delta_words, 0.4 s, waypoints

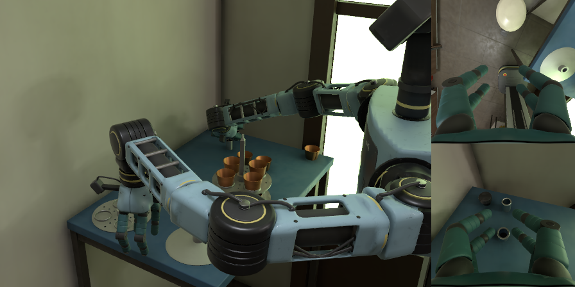R 51 763 1617, 20 57 79, 97 0 -25, 32, tips 19 -26 130, 19 23 129, -19 23 129, -19 -22 130. L -150 622 823, 0 100 0, 19 0 98, 49, tips 19 33 131, 19 -32 131, -19 -32 131, -19 32 131. Base. Camera 825, 0 45 89, 100 0 0

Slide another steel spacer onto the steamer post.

R down 16 near 1 open 8t500498501i500505501m500507502r500493502 L right 0t500499500i500500500m500500500r500500500 B500500500
